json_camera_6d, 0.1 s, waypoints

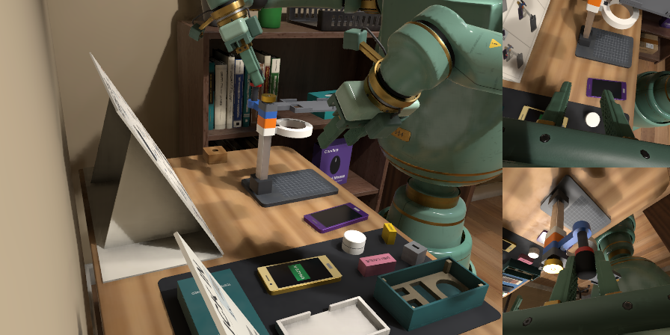R 13 -185 867, 41 85 32, 10 -39 91, 23. L 136 -46 656, -32 44 84, 90 -12 41, 40. Base. Camera 432, 5 -91 -42
{"right": {"position": [0.013, -0.185, 0.867], "rotation": [-0.907, 0.339, 0.249, 0.104, -0.393, 0.914], "gripper": 0.023}, "left": {"position": [0.136, -0.046, 0.656], "rotation": [-0.277, -0.893, 0.356, 0.905, -0.118, 0.410], "gripper": 0.040}, "base": [0.000, 0.000, 0.000]}

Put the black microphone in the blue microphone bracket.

{"right": {"position": [0.013, -0.178, 0.871], "rotation": [-0.903, 0.350, 0.248, 0.096, -0.398, 0.912], "gripper": 0.017}, "left": {"position": [0.136, -0.046, 0.655], "rotation": [-0.276, -0.890, 0.362, 0.909, -0.118, 0.400], "gripper": 0.041}, "base": [0.000, 0.000, -0.001]}
